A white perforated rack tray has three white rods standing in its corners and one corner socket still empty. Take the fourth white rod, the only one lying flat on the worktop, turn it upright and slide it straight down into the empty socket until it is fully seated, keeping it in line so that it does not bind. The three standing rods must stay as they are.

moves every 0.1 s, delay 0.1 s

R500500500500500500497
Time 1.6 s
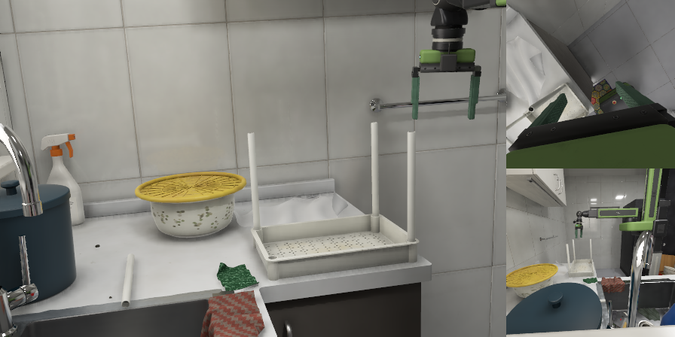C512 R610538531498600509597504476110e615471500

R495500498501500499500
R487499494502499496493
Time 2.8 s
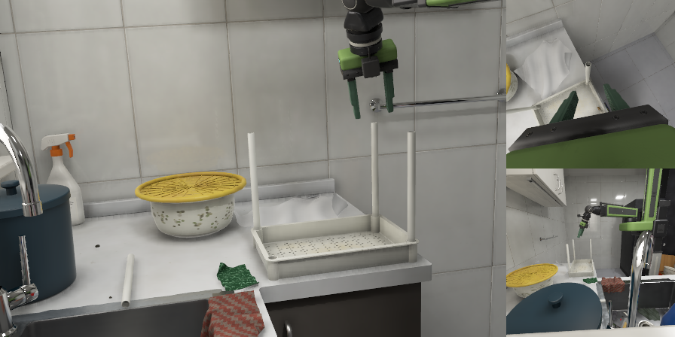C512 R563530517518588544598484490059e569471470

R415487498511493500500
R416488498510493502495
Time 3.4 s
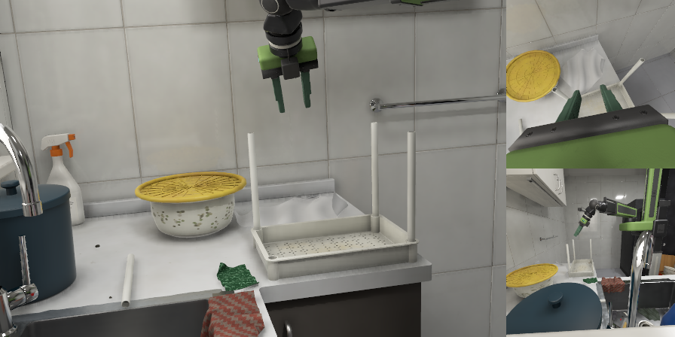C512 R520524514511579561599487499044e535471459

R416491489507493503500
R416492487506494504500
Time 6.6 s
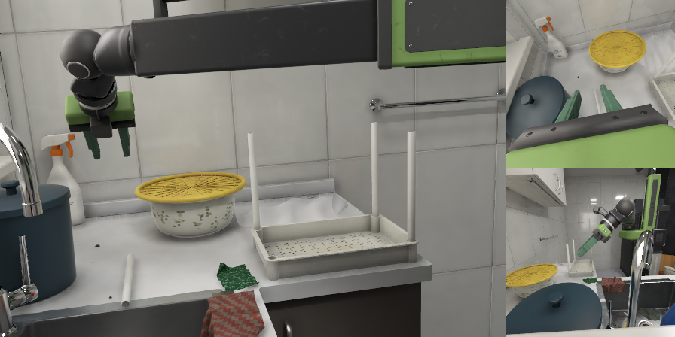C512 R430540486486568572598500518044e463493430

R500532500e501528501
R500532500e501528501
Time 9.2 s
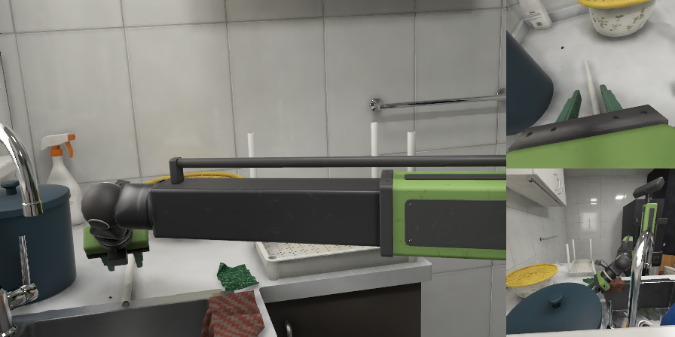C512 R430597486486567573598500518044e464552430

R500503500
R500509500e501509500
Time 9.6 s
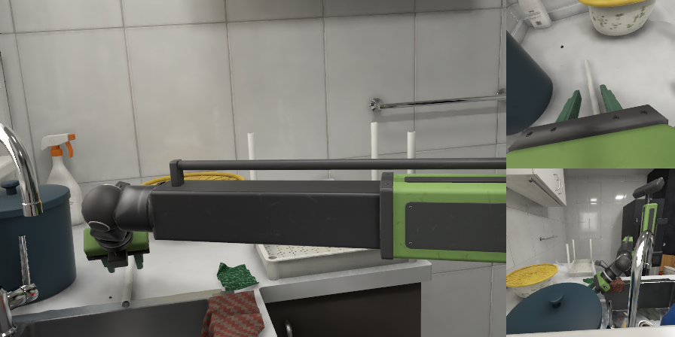C512 R430598486486567573598500518044e464553430

R500520500e501520500
R500513500e501513500
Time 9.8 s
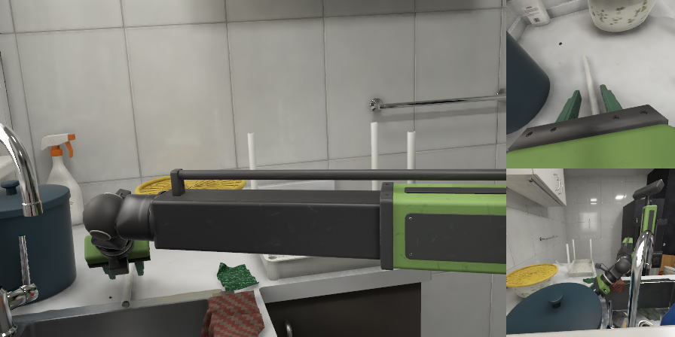C512 R430602486486567573598500518044e464556430

hold
hold
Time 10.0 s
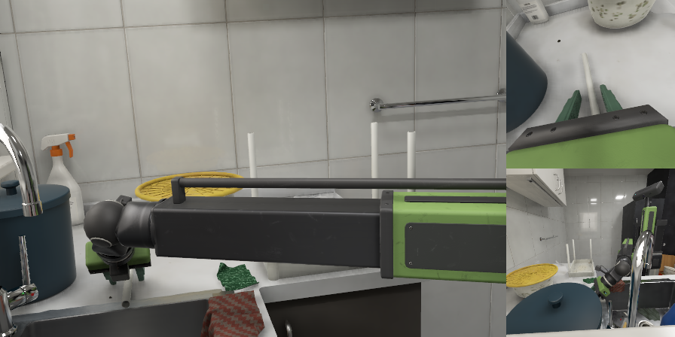C512 R430604486486567573598500518044e464559430

hold
R500500501500500500460
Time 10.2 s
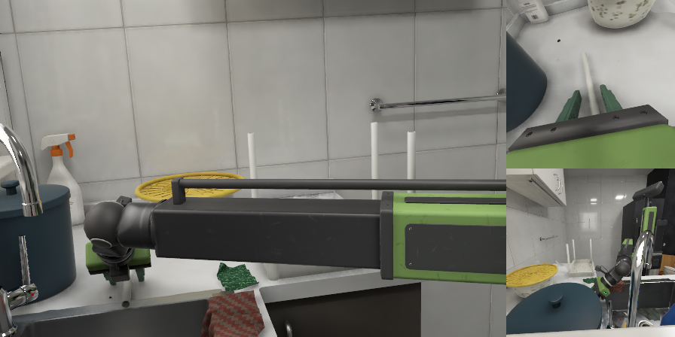C512 R430605486486567573598500518044e464560430

R500500501500500500460
R500500501500500500462
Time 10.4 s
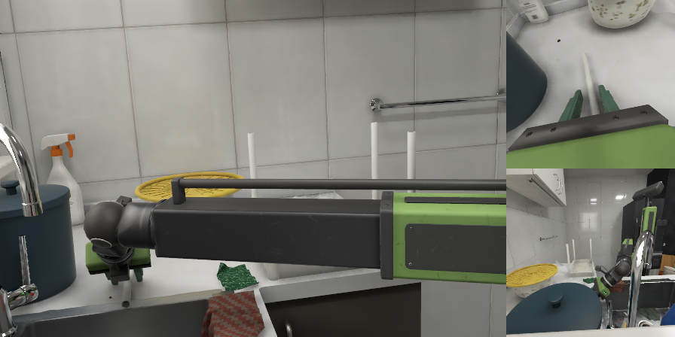C512 R430604486486567573598500518030e464560430

hold
hold
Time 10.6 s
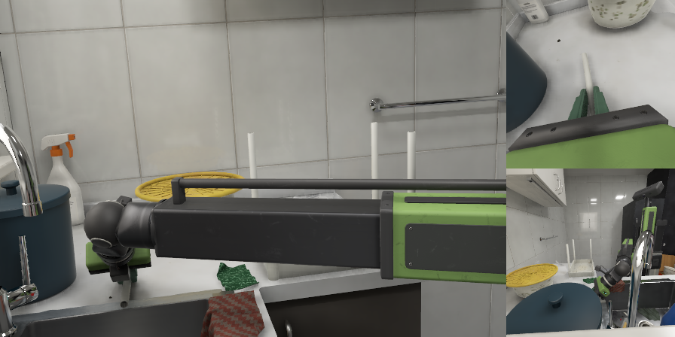C512 R430605486486567573598500518014e464560430

hold
hold
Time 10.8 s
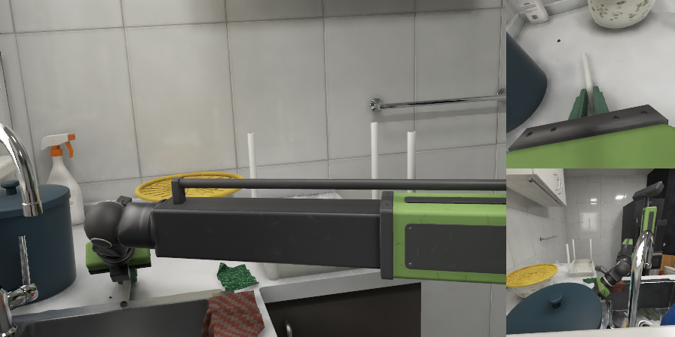C512 R430605486486567573598500518014e464560430

hold
R501498500
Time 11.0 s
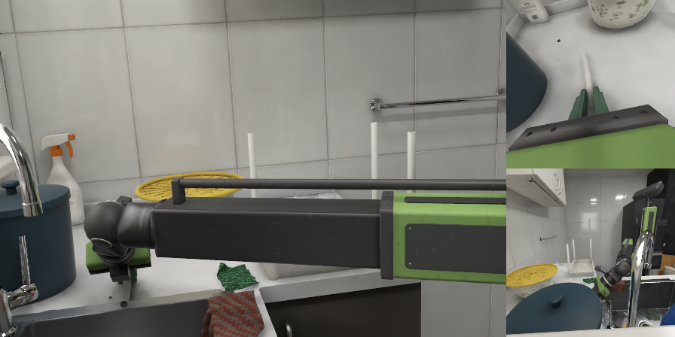C512 R430605486486567573598500518014e464560430

R501495500e501495500
R500489500e501489500
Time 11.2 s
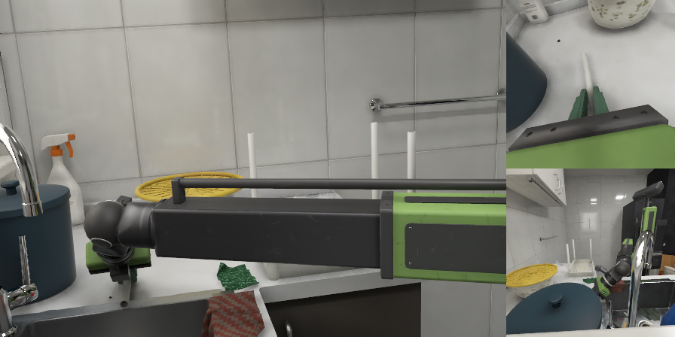C512 R431604486486567573598500518014e464560430

R500482500e500482500
R500475500e500477499
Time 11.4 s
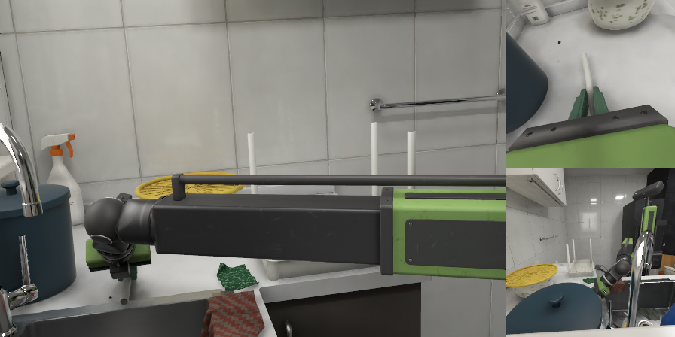C512 R431602486486567573598500518014e464558430

R500469500e501473498
R500466500e501472497
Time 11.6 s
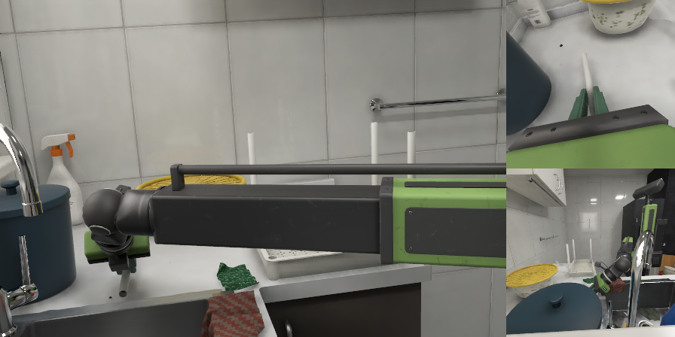C512 R431598486486567573598500518014e464554430

R500466500e501472497
R500467500e501472498
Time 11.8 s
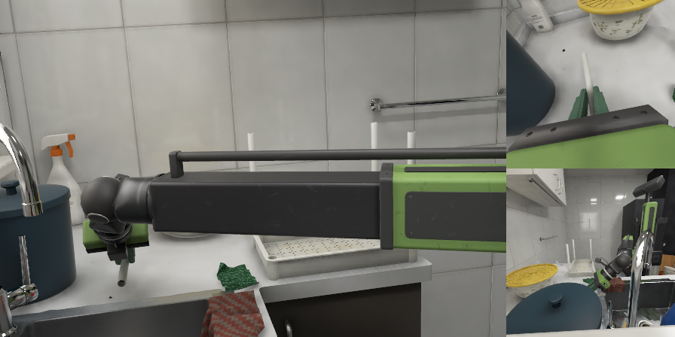C512 R431593486486566574598500518014e464549429

R500468500e501472499
R500467500e501472499
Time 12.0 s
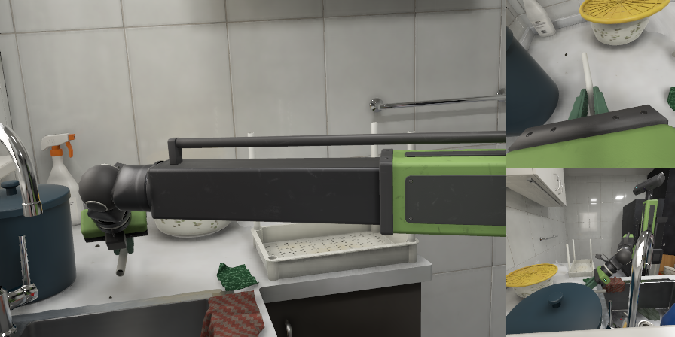C512 R431587486486566574598500518014e464544429

R500468500e501472499
R500469500e501472500
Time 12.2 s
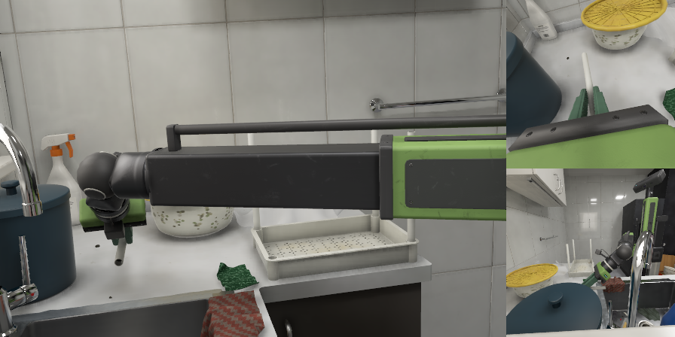C512 R431582486486565574598500518014e464539429

R500470500e501472500
R500469500e501472500
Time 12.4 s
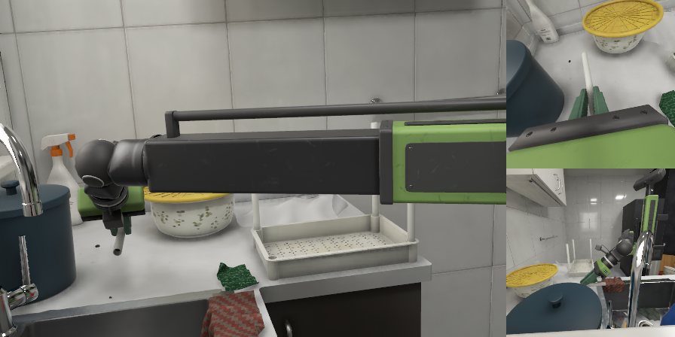C512 R430577486486566574598500518014e464534429

R500468500e501472499
R500468500e501472499
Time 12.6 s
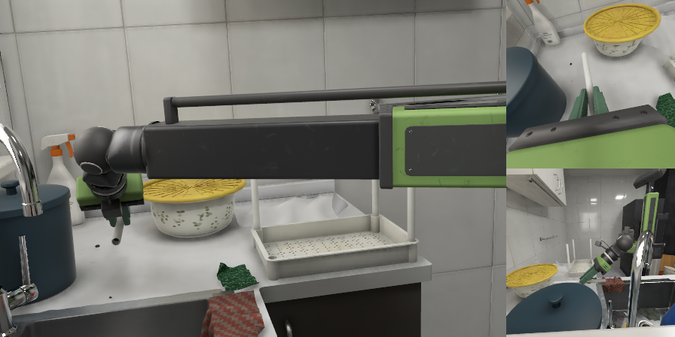C512 R431572486486566574598500518014e464529429

R500469500e501472500
R500468501e501472500
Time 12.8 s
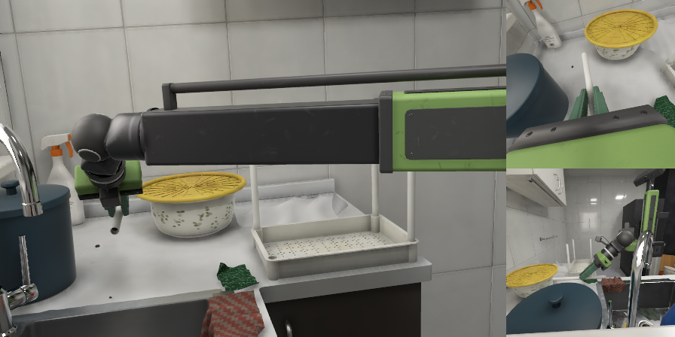C512 R430567486486565574598500518014e464524429

R500469501e501472500
R500471501e501472501
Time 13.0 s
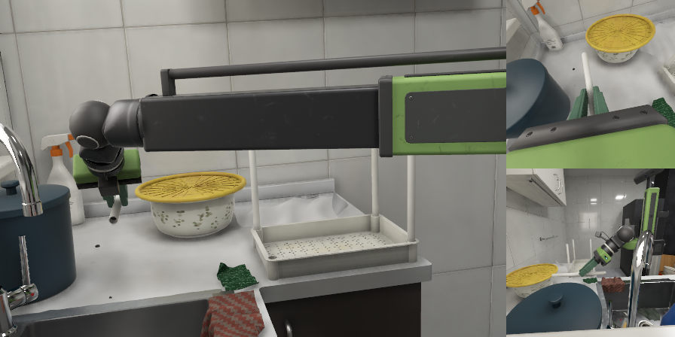C512 R430562486486566574598500518014e464519429

R500475500e500472503
R500481500e501478502
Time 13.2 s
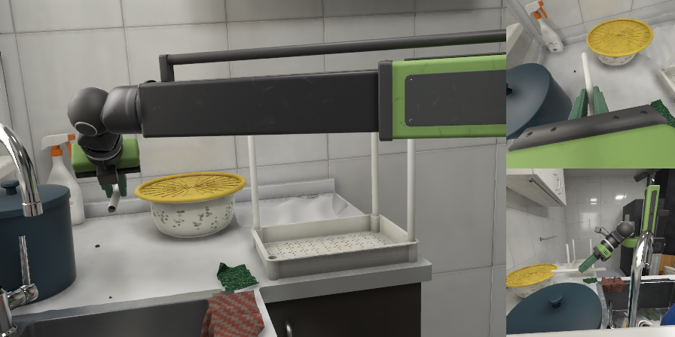C512 R430557486486566574598500518014e464514429

R500489500e501487501
hold
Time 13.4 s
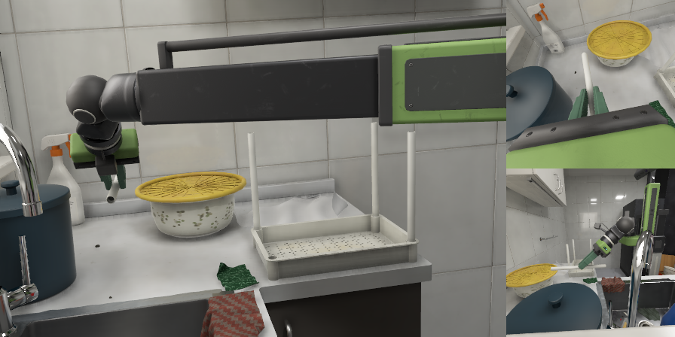C512 R431554486486567573598500518014e464510430

R500499500
hold
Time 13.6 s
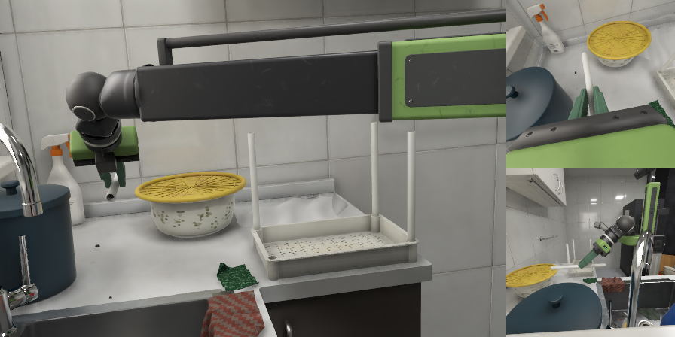C512 R430554486486567573598500518014e464509430

hold
R502500501499501504500
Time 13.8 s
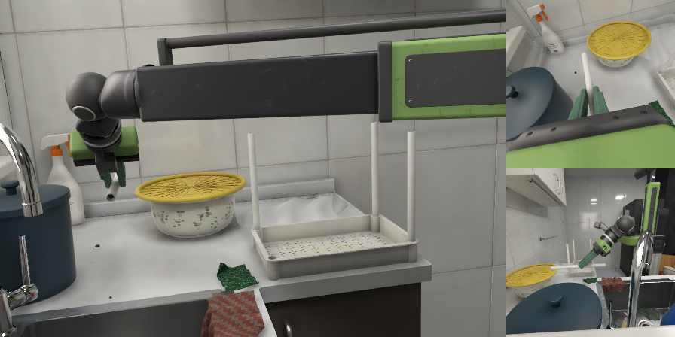C512 R431554486486567573598500518014e464509430

R504501503498502508500
R507501506496504514500
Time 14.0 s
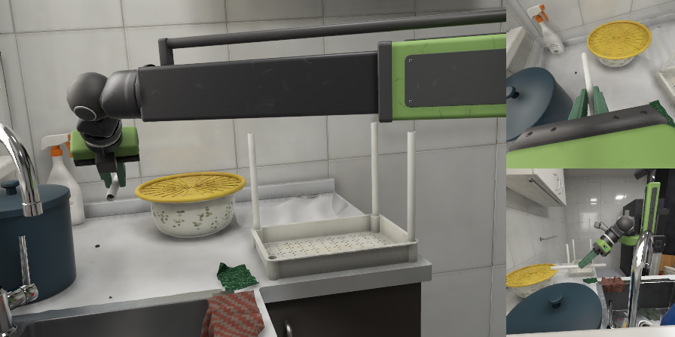C512 R431554486485567573598502518014e464509430

R509501508495506519500
R512502509492508524500
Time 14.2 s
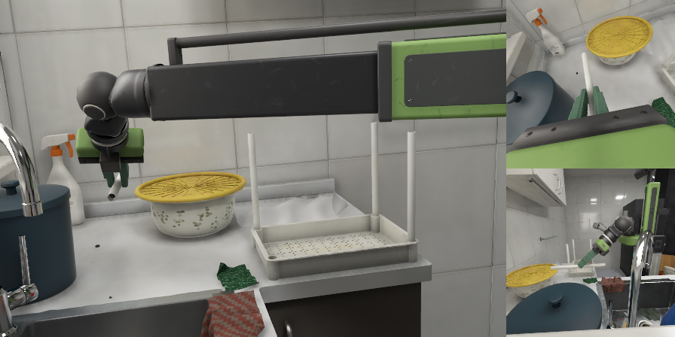C512 R432554487481567572598511515014e467509431

R516502509489510528500
R519503508486511530500
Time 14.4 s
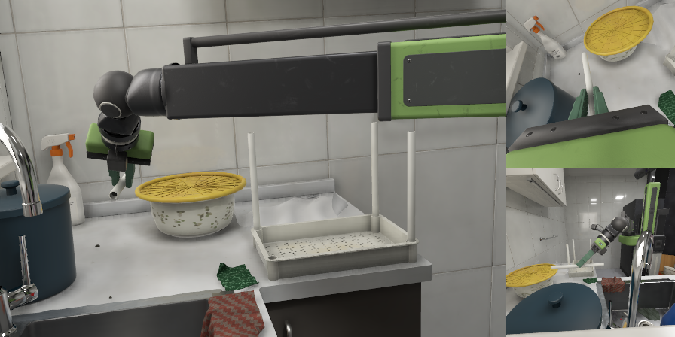C512 R434554489475568569596526509014e472509433

R521503507484512530500
R523503505482512529500
